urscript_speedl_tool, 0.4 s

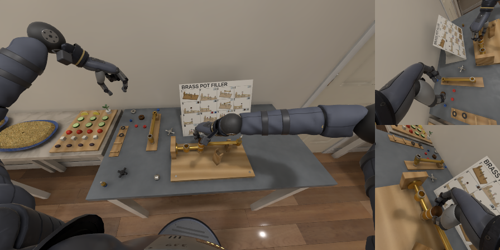R 68 497 353, 0 100 0, -63 0 78, 22, tips 10 29 123, 25 64 125, 7 69 125, -10 40 59, -21 40 54. L -297 288 464, 0 100 0, -81 0 -58, 39, tips 15 -19 124, 24 -74 125, 6 -74 125, -10 -40 66, -21 -39 60. Base. Camera 609, 0 73 68, 100 0 0

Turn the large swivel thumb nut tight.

speedl(in_tool([-0.001, 0.004, 0.000, 0.00, 0.01, 1.88]), a=5) # right
rq_move(237) # right
set_thumb([0.008, -0.001, 0.001]) # right
set_index([0.000, 0.000, 0.000]) # right
set_middle([0.000, -0.002, -0.001]) # right
set_ring([-0.001, 0.002, -0.004]) # right
set_little([-0.001, 0.003, -0.006]) # right
speedl(in_tool([0.000, 0.000, 0.000, 0.00, 0.00, 0.00]), a=5) # left
rq_move(150) # left
set_thumb([0.000, 0.000, 0.000]) # left
set_index([0.000, 0.000, 0.000]) # left
set_middle([0.000, 0.000, 0.000]) # left
set_ring([0.000, 0.000, 0.000]) # left
set_little([0.000, 0.000, 0.000]) # left
set_base([0.000, 0.000, 0.000])
